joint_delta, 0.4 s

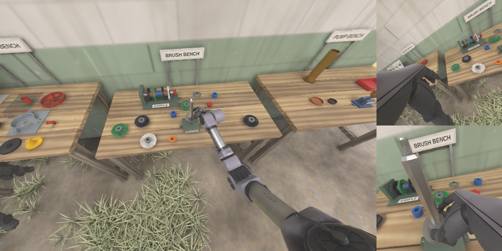R joints 29 10 75 21 -54 50, 697 -304 116, 37 60 -71, 79 -60 -10, 19, tips 15 23 124, 23 70 125, 5 45 63, -12 43 55, -28 40 50. L joints 0 142 119 -62 34 -148, 431 291 461, 0 0 -100, -100 0 0, 96, tips 15 12 123, 26 -105 124, 5 -106 125, -16 -106 122, -40 -102 103. Torso joints 419. Base. Head -27 55. Camera 224 -33 781, 51 -26 -82, -46 -89 0

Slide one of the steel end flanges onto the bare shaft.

R496488383524621451485t506522494i498479493m500500500r500500500l500500500 B500500500
